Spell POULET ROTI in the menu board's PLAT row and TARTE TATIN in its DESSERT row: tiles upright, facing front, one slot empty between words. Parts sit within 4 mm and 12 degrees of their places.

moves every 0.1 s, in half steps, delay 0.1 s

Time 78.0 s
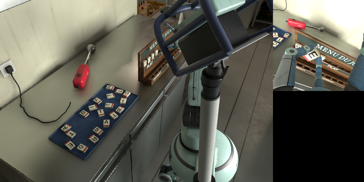C541 R544678570415525546547498588092t500476646i598557626m479513646e571612480

R510558589571510494500
R493562583568510492500
R479560571547504493500
R472552555524498495500
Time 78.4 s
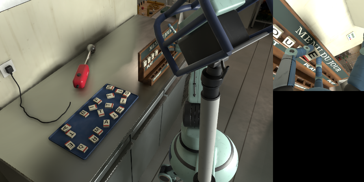C541 R546689589418502557551455574092t500476646i598557627m479513646e574630496

R473536535511496498500
R479522518
R488510507500498500500
R495504503
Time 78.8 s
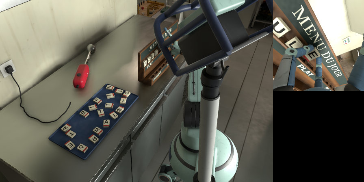C541 R542696596417499556549449571092t500476646i598557627m479513646e573638502

hold
hold
hold
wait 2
R498502500500498498500
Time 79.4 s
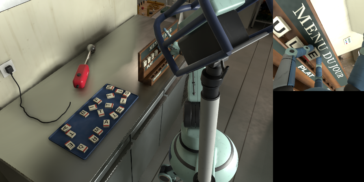C541 R541696596417499555548449571092t500476646i598557627m479513646e573638502

R496504499503498497500
R496510499
R498518500
R500520500
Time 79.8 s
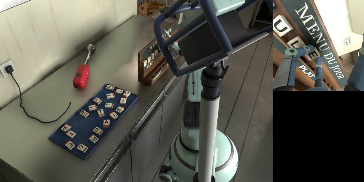C541 R541698596416499555547448571092t500476646i598557627m479513646e573639502

R500520500
R498514500
R498510500
hold
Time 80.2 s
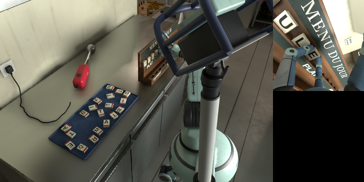C541 R540702596416499555547448571092t500476646i598557627m479513646e573641503

hold
hold
Rt500496501m489506500
Rt500494502m490506499
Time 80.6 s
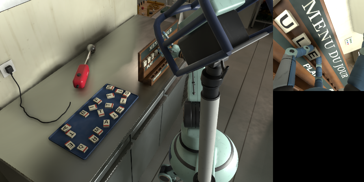C541 R540702596416499555547448571093t500475646i598557627m477514646e573641504

Rt500492502m491505498
Rt500497500m494504499
Rt500502499m499501501
Rt500506498m501499501
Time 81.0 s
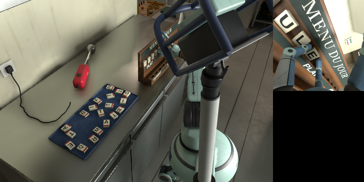C541 R540702596416499555547448571104t500470647i598557627m468520645e573641504

Rt500504499m503498501
Rm502498501
Rt500500501
hold
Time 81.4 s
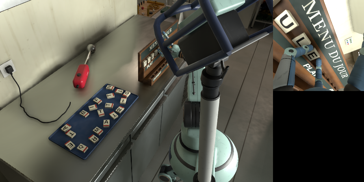C541 R540702596416499555547448571099t500474647i598557627m470518646e573641504

Rt500499500
hold
R502500499
R504498491496500499500
R509494480492500498500
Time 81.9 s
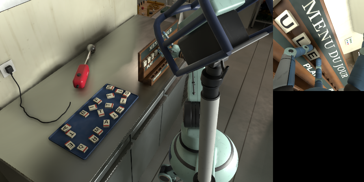C541 R541702595416500555547448572100t500473646i598557627m471518647e573640503

R510488457483496494500
R510482432472490487500
R500476405463484481500
R488474386459480476500
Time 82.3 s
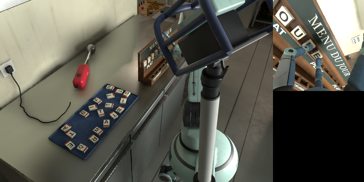C541 R542699581414516548538459583100t500473646i598557627m471517647e573627494

R475476379458476469500
R460482382461474464500
R442488390467470459500
R427494394469464456500
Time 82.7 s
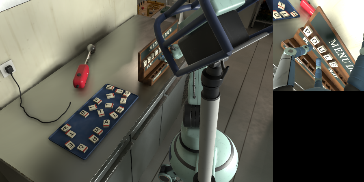C541 R534696555416548524515478596100t500473646i598557627m471517647e565610478

R415504408476460453500
R405512418483458451500
R397516430489458452500
R396520438496458456500
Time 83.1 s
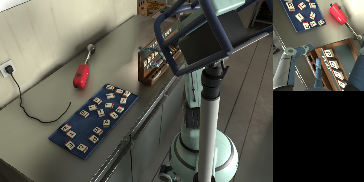C541 R515699536436576494481492598100t500473646i598557627m471517647e551605468

R392528445502458459500
R391532449505460462500
R388536453508462467500
R386540454511462470500
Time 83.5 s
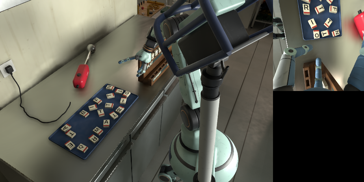C541 R492707525464592481451499587100t500473646i598557627m471517647e537607465

R385544458515464473500
R384548460516466477500
R384552460517466479500
R388556461519468480500
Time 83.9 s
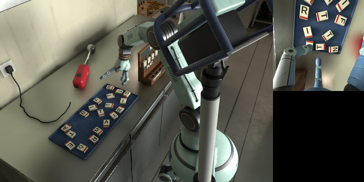C541 R467717516487598486430501572100t500473646i598557627m471517647e521614464

R406554465523474483500
R428548473522480487500
R457536483514488493500
R479524493507494498500
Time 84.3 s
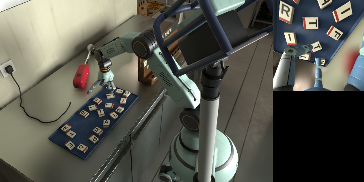C541 R451727510500600499420500560100t500473646i598557627m471517647e508622462

R492512498
R498506500
R500502500
hold
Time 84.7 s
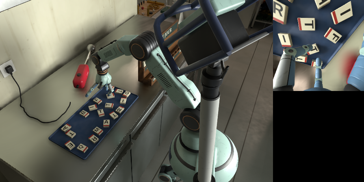C541 R450729510500600500420500559100t500473646i598557627m471517647e507623462

R500500500
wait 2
R500504500
R500508500
R500516502500504498500
R500524502500506498500
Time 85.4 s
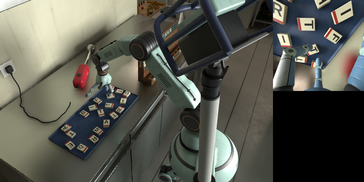C541 R450730510500600500420500559100t500473646i598557627m471517647e507623462

R498528500
R500526500500502500500
R500520500
R500512500
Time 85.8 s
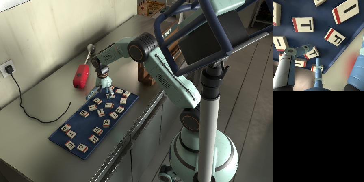C541 R450736510501600500421501562100t500473646i598557627m471517647e505627464

R500504500
hold
hold
Rt500502500m508495500
hold
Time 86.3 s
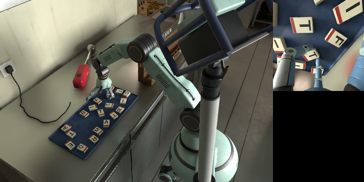C541 R450737510501600500421501562099t500474646i598557627m472517647e505627464

hold
hold
Rt500503500m505497499
Rt500505499m506495499
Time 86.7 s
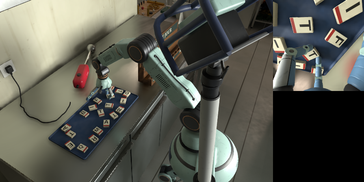C541 R450737510501600500421501562094t500474647i598557627m477514647e505627464

Rt500507499m507494499
Rt500507498m506493498
Rm506492497
Rm506491496
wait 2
R504490499
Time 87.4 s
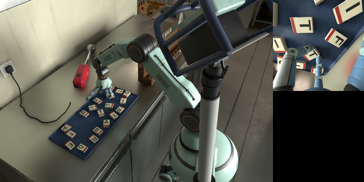C541 R450737510501600500421501562092t500476647i598557627m479514647e505627464

R512474501500502502500
R534456504492510508500
R560444508483518512500
R587434515478524515500
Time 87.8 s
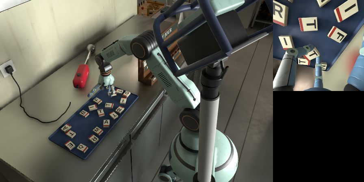C541 R457728511495600494426500567092t500476647i598557627m479513647e512620463

R604430523478530515500
R614430531481534518500
R617436536483536521500
R615442542486538523500
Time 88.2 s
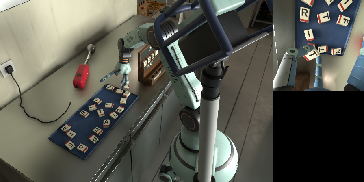C541 R480714517478596483444501583092t500476647i598557627m479513647e529609462

R614446548488538524500
R611450553492538527500
R609454559495540528500
R608456565499540529500
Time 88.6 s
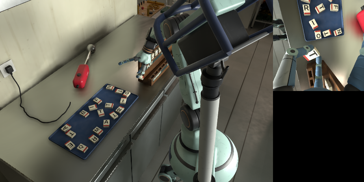C541 R504702528454588488471498596092t500476647i598557627m479513647e544603462

R603460568503538532500
R599466575507536532500
R599468583511534533500
R596470591514532534500
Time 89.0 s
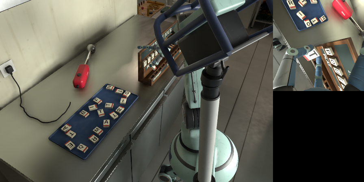C541 R526694545433574507499490599092t500476647i598557626m479513647e556604467

R591476594518528535500
R583482602525526535500
R576486611529524534500
R565494616533520535500
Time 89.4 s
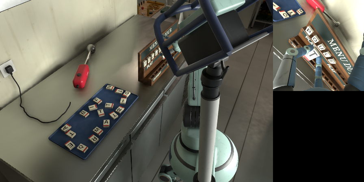C541 R544688568420551531522476595092t500476647i598557626m479513647e568611479

R551504621537516534500
R533516621540514532500
R515524619542512531500
R495534599540510530500
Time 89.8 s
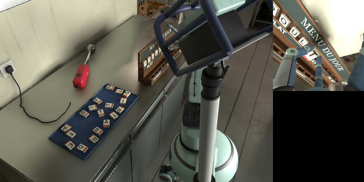C541 R552689594415520549538458583092t500476647i598557626m479513647e578630496

R480538573533508526500
R475530545521506517500
R478520524511502507500
R484512508
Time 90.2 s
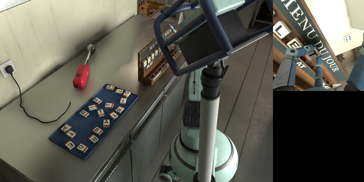C541 R549695605416500554547451573092t500476647i598557627m479513647e578645505

R491506502502500500500
hold
hold
hold
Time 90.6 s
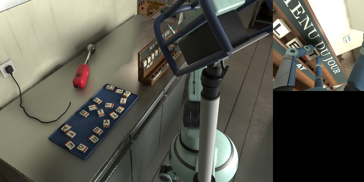C541 R548695606416499554547450573092t500476647i598557627m479513647e578646505

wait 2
R500504502
R500508502500498500500
R500514500
R500520500
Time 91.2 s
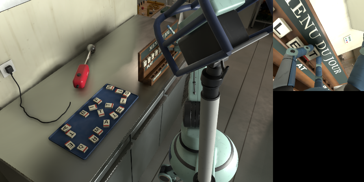C541 R548697606415499553546450573092t500476647i598557627m479513647e578648506

R500522500
R500522500
R500518500
R500510500
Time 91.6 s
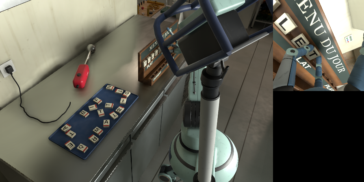C541 R548701606415499553546450573092t500476647i598557627m479513647e578650507

R500504500
hold
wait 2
Rt500493500m488507500
Rt500490499m489506499
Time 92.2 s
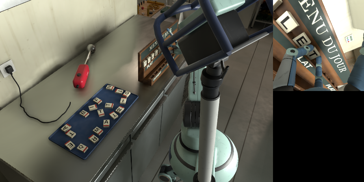C541 R548702606415499553546450573092t500476647i598557627m479513647e578651507

Rt500488499m490506499
Rt500497500m494504500
Rt500504501m499500501
Rt500509501m502499501
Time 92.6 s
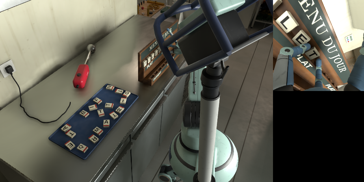C541 R548702606415499553546450573106t500467647i598557627m467520647e578651507

hold
Rm501499500
hold
hold
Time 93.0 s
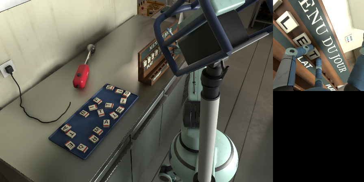C541 R548702606415499553546450573100t500475647i598557627m469518647e578651507

hold
R504500493498500501500
R509500481494500499500
R512500460492496484500m500500499
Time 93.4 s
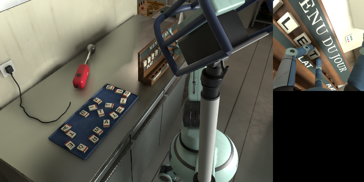C541 R549702604415500553546452574100t500475647i598557627m469518647e579649506

R509502438491490467500
R497506411488484456500
R485510391487478452500
R471512382487472450500
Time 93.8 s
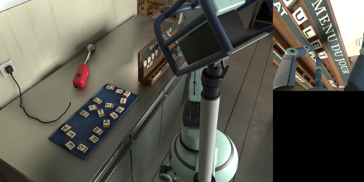C541 R548704586415529544524447582100t500475647i598557627m469518646e577632497

R457514381489466450500
R444512382493460451500
R437512386497454454500
R434512390500452459500
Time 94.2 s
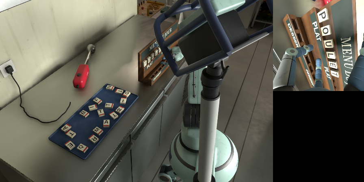C541 R538708560422559520483449585100t500475647i598557627m469518646e566616485

R429512393501450461500
R425512394505446462500
R421512393506444465500
R422510397507444469500
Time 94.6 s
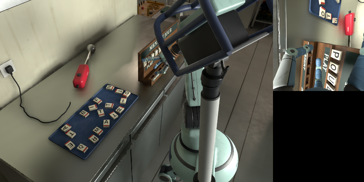C541 R522712537438579496441457568100t500475647i598557627m469518646e553608473

R422510397508442473500
R423512399508442475500
R423512401509442480500
R423510401510440482500
